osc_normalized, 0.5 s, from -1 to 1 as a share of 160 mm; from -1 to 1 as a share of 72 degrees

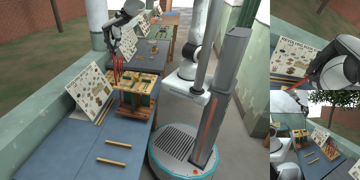R 353 439 501, 4 0 -100, 100 9 4, 0, tips 21 54 176, 34 73 178, 9 78 178, -15 61 79, -31 59 72. Base. Camera -312 1052 816, 54 -64 -55, -77 -63 -1

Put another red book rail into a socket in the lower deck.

[0.015, -0.007, -0.047, 0.000, 0.000, 0.000, 1.00, 0.000, 0.000, 0.000, 0.000, 0.000, 0.000, 0.000, 0.000, 0.000, 0.000, 0.000, 0.000, 0.000, 0.000, 0.000, 0.000, 0.000, 0.000]
